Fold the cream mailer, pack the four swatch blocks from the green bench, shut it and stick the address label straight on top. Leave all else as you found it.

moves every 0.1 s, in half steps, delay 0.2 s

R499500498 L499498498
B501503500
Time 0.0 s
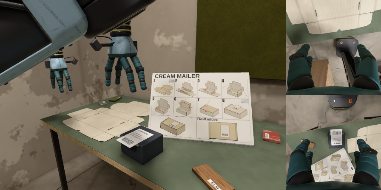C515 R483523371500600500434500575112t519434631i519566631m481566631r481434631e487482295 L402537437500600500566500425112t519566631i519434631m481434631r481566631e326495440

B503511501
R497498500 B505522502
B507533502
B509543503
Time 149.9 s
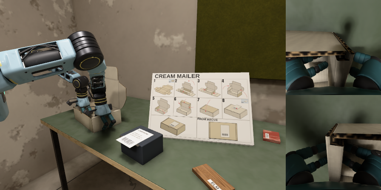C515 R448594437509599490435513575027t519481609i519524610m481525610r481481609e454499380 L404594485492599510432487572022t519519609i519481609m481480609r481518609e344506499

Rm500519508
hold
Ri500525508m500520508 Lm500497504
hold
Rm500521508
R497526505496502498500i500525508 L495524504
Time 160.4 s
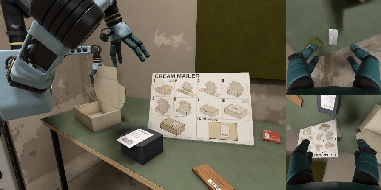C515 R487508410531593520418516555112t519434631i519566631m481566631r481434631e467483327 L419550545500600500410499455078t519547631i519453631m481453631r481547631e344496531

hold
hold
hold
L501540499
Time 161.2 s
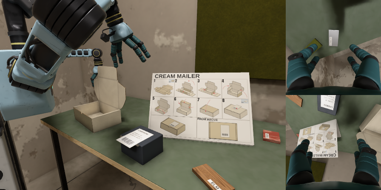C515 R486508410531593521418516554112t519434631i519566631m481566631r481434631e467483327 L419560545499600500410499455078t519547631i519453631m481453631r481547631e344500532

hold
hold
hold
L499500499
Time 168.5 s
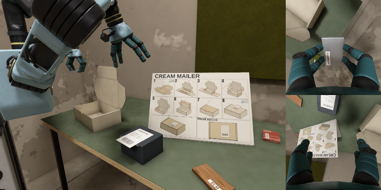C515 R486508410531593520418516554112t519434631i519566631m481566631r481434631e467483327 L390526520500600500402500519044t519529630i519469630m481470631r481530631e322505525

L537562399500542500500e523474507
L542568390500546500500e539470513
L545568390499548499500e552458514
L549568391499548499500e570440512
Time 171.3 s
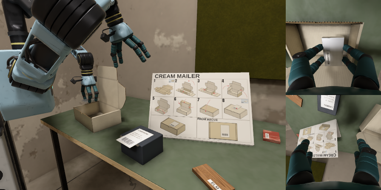C515 R486508410531593521418516554112t519434631i519566631m481566631r481434631e467483327 L422562472500600500435500576044t519529630i519469630m481470631r481530631e372480523

L497624497e559548499
L496614499e548560506
L496586499e535564509
L496554499e519544509
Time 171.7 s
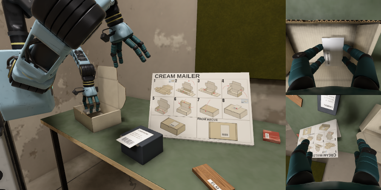C515 R486508410531593521418516555112t519434631i519566631m481566631r481434631e467483327 L422582471499600500435499576044t519529630i519469630m481470631r481530631e381488523

hold
hold
hold
hold
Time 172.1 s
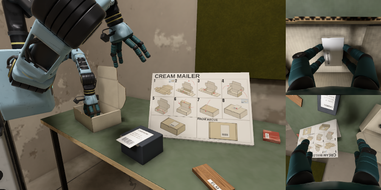C515 R486508410531593521418516554112t519434631i519566631m481566631r481434631e467483327 L422589471500600500435500576044t519529630i519469630m481470631r481530631e384493524

L499500501t500493499i500512498m500512498r500488498
Lt500501500i500501500m500501500r500501500
Lt500502500i500498500m500498500r500502500
Lt500504500i500496500m500496500r500504500
Lt500510500i500489500m500489500r500509500
Lt500516500i500484500m500482500r500516500
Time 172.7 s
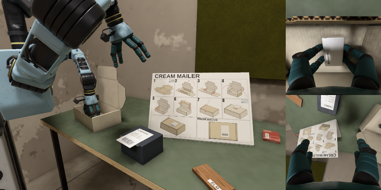C515 R486508410531593521418516554112t519434631i519566631m481566631r481434631e467483327 L422589472500600500435500576048t519532630i519467631m481468631r481533631e384493524

Lt500512500i500487500m500486500r500512500
Li500494500m500493500
Lr500502500
hold
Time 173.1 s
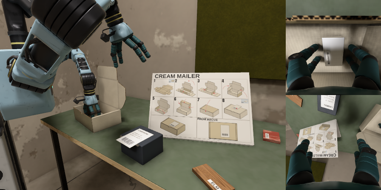C515 R486508410531593521418516554112t519434631i519566631m481566631r481434631e467483327 L422589472500600500435500576075t519546631i519454631m481454631r481545631e384493524

hold
Lt500500501
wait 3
L499454499
L499408499
L495376503
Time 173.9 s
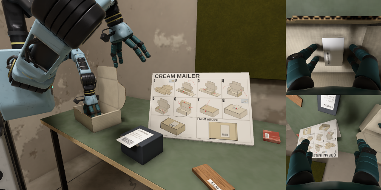C515 R486508410531593521418516554112t519434631i519566631m481566631r481434631e467483327 L422587472500600500435500576078t519547631i519453631m481453631r481547631e383493524

L489368509e429450504
L476374524e413460508
L464382540e396476512
L450394560e379500518
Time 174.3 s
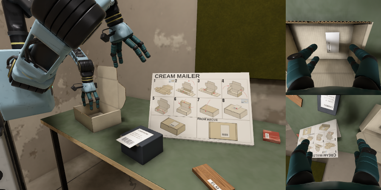C515 R486508410531593521418516554112t519434631i519566631m481566631r481434631e467483327 L420566473501600500435500576078t519547631i519453631m481453631r481547631e371484525

L439406574e369522517
L432416582e370540513
L428422586500498503500e377554506
L432426592500494503500e391562499
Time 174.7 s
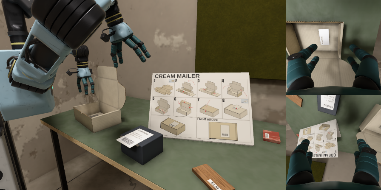C515 R486508410531593521418516554112t519434631i519566631m481566631r481434631e467483327 L411549485501600500435501576078t519547631i519453631m481453631r481547631e348487528

L438434597502490504500e410562495
L452456610503486503500e432560493
L467478621503484503500
L486504627503482503500
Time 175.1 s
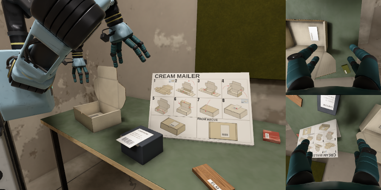C515 R486508410531593521418516554112t519434631i519566631m481566631r481434631e467483327 L401537502501600499432501573078t519547631i519453631m481453631r481547631e330498528

L500522629503482503500
L516536627503480503500
L527542623503480503500
L541550617504480501500
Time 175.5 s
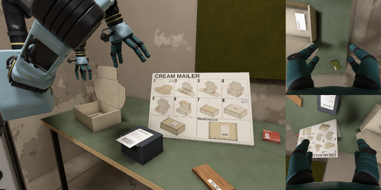C515 R486508410531593521418516554112t519434631i519566631m481566631r481434631e467483327 L401539524501600499424501565078t519547631i519453631m481453631r481547631e327504528

L556554609506482500500
L569558599506482500500
L579562589504482498500
L586562584504480498500
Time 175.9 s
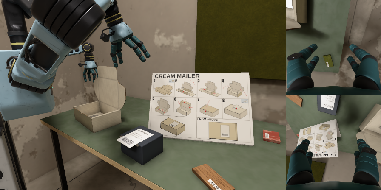C515 R486508410532593521418516554112t519434631i519566631m481566631r481434631e467483327 L409548543499600499418500557078t519547631i519453631m481453631r481547631e335501530

L587564583504480498500
L587564583504480498500
L585564582504482496500
L587562580504484496500e628522491
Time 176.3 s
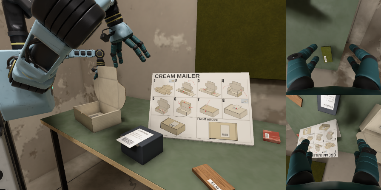C515 R486508410532593520418516554112t519434631i519566631m481566631r481434631e467483327 L424559557498600499412499547078t519547631i519453631m481453631r481547631e353498532

L582560576505488497500e632534481
L560542553504492498500
L531522528
hold
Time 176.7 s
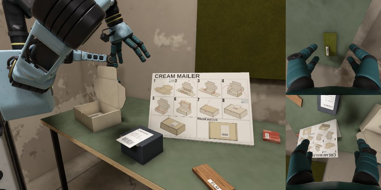C515 R486508410532593520418516555112t519434631i519566631m481566631r481434631e467483327 L438569570499600498408500540078t519547631i519453631m481453631r481547631e375503530

hold
hold
hold
L504534496501498499500
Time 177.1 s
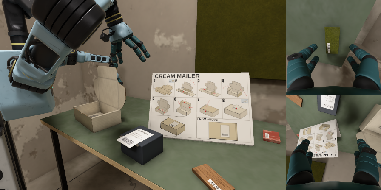C515 R486508410532593521418516554112t519434631i519566631m481566631r481434631e467483327 L439570571500600500408500539078t519547631i519453631m481453631r481547631e377504529

L507568493
L505582491
L503576494500498500500
L501564496
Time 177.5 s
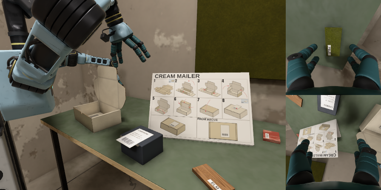C515 R486508410531593521418516554112t519434631i519566631m481566631r481434631e467483327 L440579571500600500408500538078t519547631i519453631m481453631r481547631e378508529

L500552497
L497534497
hold
L499504499
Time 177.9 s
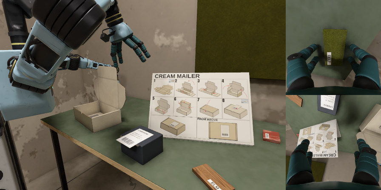C515 R486508410531593521418516554112t519434631i519566631m481566631r481434631e467483327 L441589571500600500407500537078t519547631i519453631m481453631r481547631e380513529

hold
hold
hold
hold
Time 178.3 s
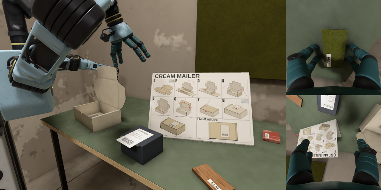C515 R486508410531593521418516554112t519434631i519566631m481566631r481434631e467483327 L441590571500600500407500537078t519547631i519453631m481453631r481547631e380514529

hold
L498496496
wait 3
Lt500496500i500506500m500505500r500495500
hold
Lt500496500m500505500r500495500
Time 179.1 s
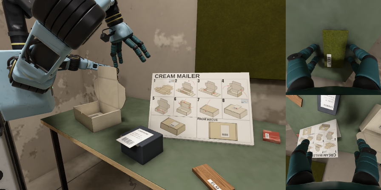C515 R486508410531593520418516554112t519434631i519566631m481566631r481434631e467483327 L441589570500600500407500538077t519547631i519453631m481453631r481547631e380513529

Lt500496500i500505500m500505500r500495500
Lt500496500i500505500m500505500r500495500
Lt500496500i500505500m500505500r500495500
Lt500496500i500505500m500505500r500495500
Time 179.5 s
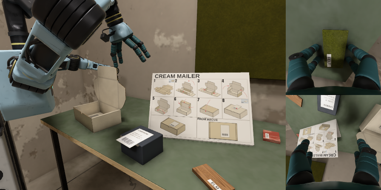C515 R486508410531593520418516554112t519434631i519566631m481566631r481434631e467483327 L441589570500600500407500537067t519542631i519459631m481458631r481542631e380513529

Lt500496500i500505500m500505500r500495500
Lt500495500i500505500m500505500r500495500
Lt500495500i500505500m500505500r500495500
Lt500495500i500505500m500505500r500495500
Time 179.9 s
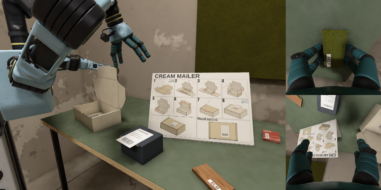C515 R486508410531593520418516554112t519434631i519566631m481566631r481434631e467483327 L441589570500600500407500537055t519537631i519465631m481465631r481536631e380513529

Lt500496499i500506499m500506499r500494499
Lt500490498i500516497m500516497r500484497
Lt500484496i500525493m500525493r500475493
Lt500484496i500526493m500526493r500474493
Li500526493
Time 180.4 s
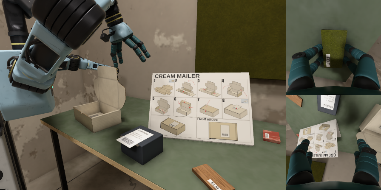C515 R486508410531593520418516554112t519434631i519566631m481566631r481434631e467483327 L441589570500600500407500537049t519533631i519468631m481467631r481532631e380513529

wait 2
L491456492500502500500e483468504
L481414483500506500500e460446512
L458392466500512500500e423428517
L437396447500518500500
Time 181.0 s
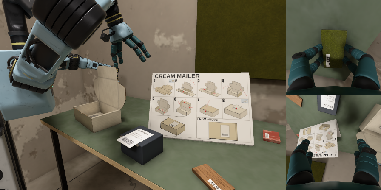C515 R486508410531593520418516554112t519434631i519566631m481566631r481434631e467483327 L440584570500600500408500539049t519533630i519468631m481467631r481532631e377509530

L423408434500520500500
L416416425499522501500
L415422424497522503500
L413422423497522503500
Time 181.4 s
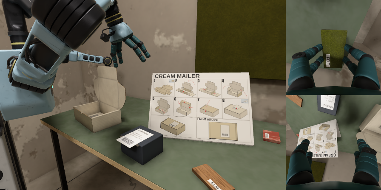C515 R486508410531593521418516554112t519434631i519566631m481566631r481434631e467483327 L430569561501600501412500547049t519533630i519468631m481467631r481532631e362501532

L413424423497522503500
L413424420497524503500
L416424417497524503500
L421428411497524503500
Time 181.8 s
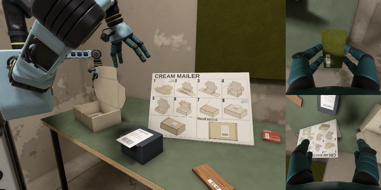C515 R486508410531593520418516554112t519434631i519566631m481566631r481434631e467483327 L414554547501600501420500560049t519533630i519468631m481467631r481532631e338501531

L433434400497522503500
L448442390497522503500
L462450380497520503500
L474458373497518503500
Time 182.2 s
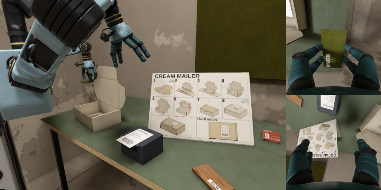C515 R486508410531593520418516554112t519434631i519566631m481566631r481434631e467483327 L402542530501600501429500570049t519533630i519468631m481467631r481532631e328505528

L487470368497512503500e513468501
L501484367
L520508373
L537532380
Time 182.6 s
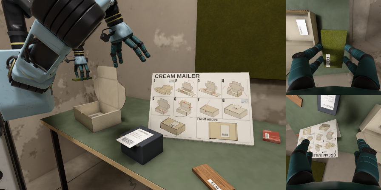C515 R486508410531593520418516554112t519434631i519566631m481566631r481434631e467483327 L400536508501600501434499576049t519533630i519468631m481467631r481532631e329501528

L553554392e592432505
L564566399
L567572404
L565574406
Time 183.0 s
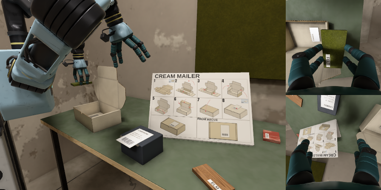C515 R486508410532593520418516555112t519434631i519566631m481566631r481434631e467483327 L408544489499600502435498576049t519533630i519468631m481467631r481532631e344490529

L562582413e632470478
L555584423
L535562448
L517534472
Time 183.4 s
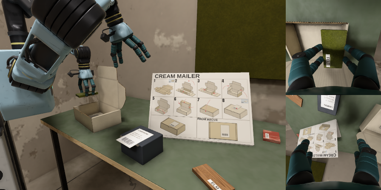C515 R486508410532593520418516555112t519434631i519566631m481566631r481434631e467483327 L419558475499600501435498576049t519533630i519468631m481467631r481532631e367483526

hold
hold
hold
hold
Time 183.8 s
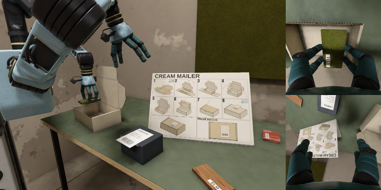C515 R486508410531593521418516554112t519434631i519566631m481566631r481434631e467483327 L422562471500600500435500576049t519533630i519468631m481467631r481532631e372483524

hold
hold
L499500501
hold
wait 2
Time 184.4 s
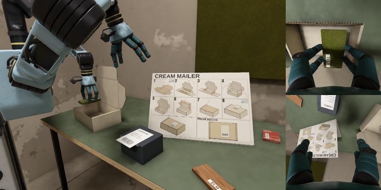C515 R486508410531593521418516554112t519434631i519566631m481566631r481434631e467483327 L422562471500600500435500576049t519533630i519468631m481467631r481532631e372484524

L497540500
L497580500
L497608500
L499610501e548542497
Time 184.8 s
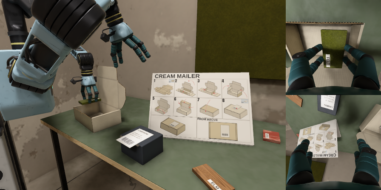C515 R486508410531593521418516554112t519434631i519566631m481566631r481434631e467483327 L422566471500600500435500576049t519533630i519468631m481467631r481532631e374486525

L497590500
L496564499
L496534499501500499500
hold
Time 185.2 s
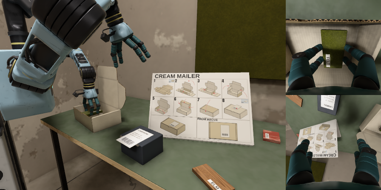C515 R486508410531593520418516554112t519434631i519566631m481566631r481434631e467483327 L422583472499600500435500576049t519533630i519468631m481467631r481532631e381492525

hold
hold
Lt500489499i500520496m500520496r500481496
Lt500496500i500507499m500507499r500494499
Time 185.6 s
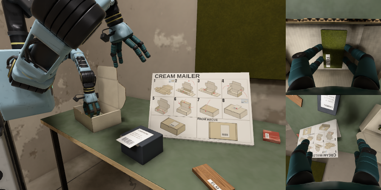C515 R486508410531593521418516554112t519434631i519566631m481566631r481434631e467483327 L422586471500600500435500576049t519533631i519468631m481467631r481532631e382493525

Lt500501500i500499500m500499500r500501500
Lt500503500i500497500m500497500r500503500
Lt500505500i500495500m500495500r500505500
Lt500514500i500485500m500486500r500514500
Lt500511500i500487500m500488500r500512500
Li500492500m500492500
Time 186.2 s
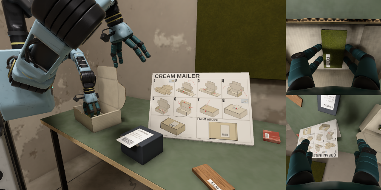C515 R486508410531593521418516554112t519434631i519566631m481566631r481434631e467483327 L422586471500600500435500576058t519538631i519463631m481463631r481537631e382493525

Lt500501500r500503500
hold
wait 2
R523520489498512509500t500512500i500488500m500488500r500512500 L499456499
R551544476495526517500 L499414499
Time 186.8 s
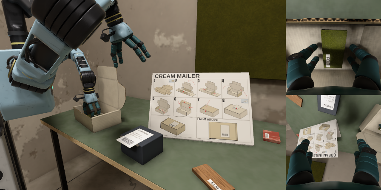C515 R486508410531593521418516554112t519434631i519566631m481566631r481434631e467483327 L422586471500600500435500576077t519547631i519453631m481453631r481547631e382493525

R570560466493534523500t500511499i500490499m500489499r500511499 L499382499e452450500
R576566463493538523500t500510499i500491499m500490499r500511499 L499376499500502500500e450450496
R577566464493538523500t500504500i500496500m500496500r500505500 L499372499503506497500e451450491
R577566464493540523500t500505500i500496500m500495500r500505500 L499372499507512495500e456454490
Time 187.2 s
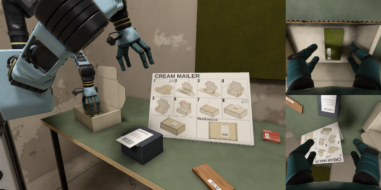C515 R493514407526595515423510563094t519446631i519555632m481555632r481445631e468486327 L422574471500600500435500576077t519547631i519453631m481453631r481547631e377488525

R577566464493540523500t500502500i500499500m500498500 L497370497509518492500e461456487
R579566463493540523500t500506501i500493501m500492501r500508501 L497372497511522494500e465458485
R579568463491538522500t500501500i500497500m500498500r500502500 L497372497512524492500e466460483
R574564465491536522500t500504500i500494500m500494500r500507500 L496372499514524491500e469462481
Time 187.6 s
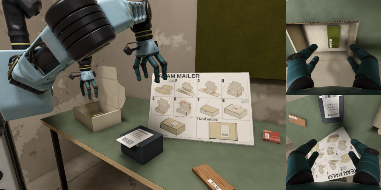C515 R508527400511599506441502581082t519453631i519550631m481549631r481452631e472490329 L422550471505600504440499580077t519547631i519453631m481453631r481547631e367478523

R550544475495526514500t500498499i500500499m500501499r500498499 L496372499512524489500e472464480
R525522487t500498500r500498500 L495372503514524491500e473468482
L494380519514524491500e470480489
Rr500498500 L491394543514524491500e462496501
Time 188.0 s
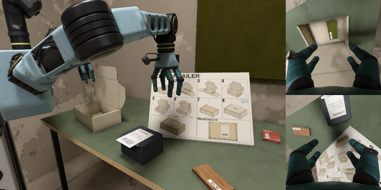C515 R519536394500600501456499590074t519455631i519545631m481544631r481457631e474491332 L422531471510599510451497587077t519547631i519453631m481453631r481547631e362473521

R497498500499500499500 L492424576512524489500e450520517
L490452604512524489500e439540529
L490474622515524489500e435556533
L489484630515524489500e432562531
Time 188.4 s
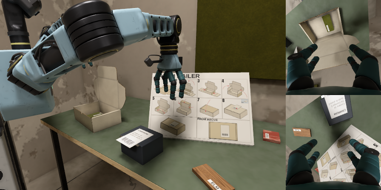C515 R520537394500600500458500591078t519453631i519547631m481547631r481453631e474491333 L421511480519597515465492593077t519547631i519453631m481453631r481547631e353474522

L487488628515524489500
L488490621515522489500
L491492586
L494496546
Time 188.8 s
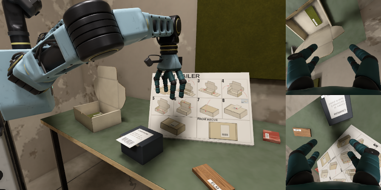C515 R520537394500600500458500591078t519453631i519547631m481547631r481453631e474491333 L420508499527595518477488597077t519547631i519453631m481453631r481547631e344482526

hold
L499498501503500500500
hold
hold
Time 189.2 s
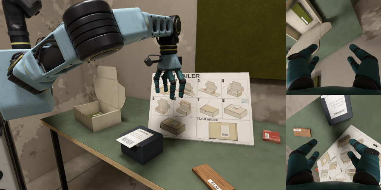C515 R520537394500600500458500591078t519453631i519547631m481547631r481453631e474491333 L420507510531593520482485597077t519547631i519453631m481453631r481547631e339488527

R497498500 L497500500
hold
R497496500
hold
hold
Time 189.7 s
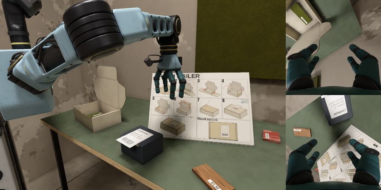C515 R520537394500600500458500591078t519453631i519547631m481547631r481453631e474491333 L420507510531593521483484597077t519547631i519453631m481453631r481547631e339488527

hold
hold
B500496503
B501488508
B501480513
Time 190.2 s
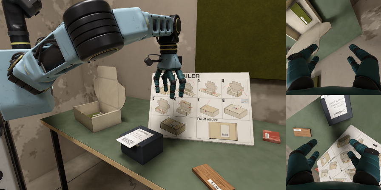C515 R520537394500600500458500591078t519453631i519547631m481547631r481453631e474490333 L419507510531593521482484597077t519547631i519453631m481453631r481547631e339488527

B501472518
B502465523
B503458528
B504452533
